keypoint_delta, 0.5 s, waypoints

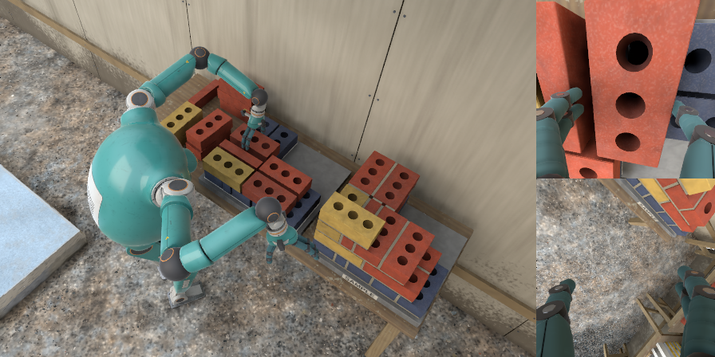R 118 1238 620, 34 93 -12, 94 -35 0, 126, tips 0 -75 146, 12 74 147, -12 74 147. L -9 1530 1350, -8 99 -13, 60 15 78, 111, tips 0 66 145, 12 -63 147, -12 -63 147. Base. Camera 1704, 3 80 59, 100 -4 0

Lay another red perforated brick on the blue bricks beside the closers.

R500500500 L496497492486503488497496500t500496501i500500500m500500500 B500500500
